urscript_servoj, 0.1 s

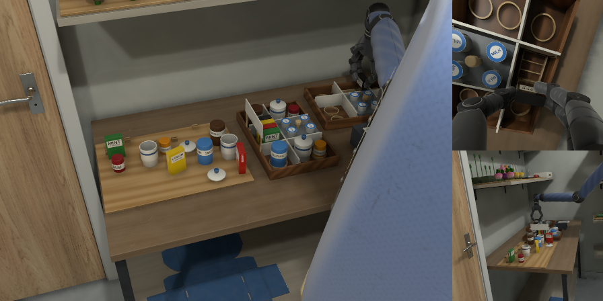R joints 24 34 54 55 -5 -92 -26, 552 -1045 85, 6 -4 -100, 86 -50 8, 39, tips 0 -32 177, 15 21 176, -15 39 179. Torso joints 932. Base. Camera 2 521 1021, 48 -62 -63, -80 -60 -2
servoj([0.4269, 0.5994, 0.9467, 0.9539, -0.0850, -1.5971, -0.4582])
rq_move(189)
set_thumb([0.000, -0.032, 0.177])
set_index([0.015, 0.021, 0.176])
set_middle([-0.015, 0.039, 0.179])
set_torso([0.932])
set_base([0.000, 0.000, 0.0000])

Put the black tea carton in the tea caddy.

servoj([0.4316, 0.6034, 0.9434, 0.9416, -0.0844, -1.5908, -0.4577])
rq_move(186)
set_thumb([0.000, -0.034, 0.177])
set_middle([-0.015, 0.040, 0.179])
